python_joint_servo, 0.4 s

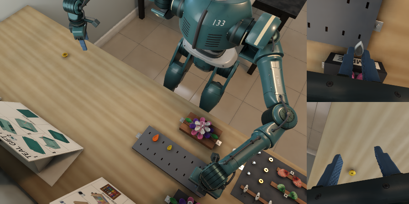R joints 102 91 -98 106 -89 93 -115, 361 -480 158, 1 0 -100, 77 64 1, 62. L joints 77 39 -78 60 79 -89 20, 588 325 76, 0 0 -100, -1 100 0, 16. Torso joints 370. Base. Camera 806 255 962, -40 -29 -87, -59 81 1
right.servo_j([1.783, 1.589, -1.713, 1.856, -1.562, 1.629, -2.002])
right.gripper.move(0.062)
left.servo_j([1.352, 0.679, -1.355, 1.043, 1.384, -1.549, 0.356])
left.gripper.move(0.016)
torso.move(0.370)
base.move(0.000, 0.000, 0.000)

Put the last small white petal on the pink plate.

left.servo_j([1.374, 0.753, -1.336, 1.229, 1.399, -1.612, 0.242])
left.gripper.move(0.012)
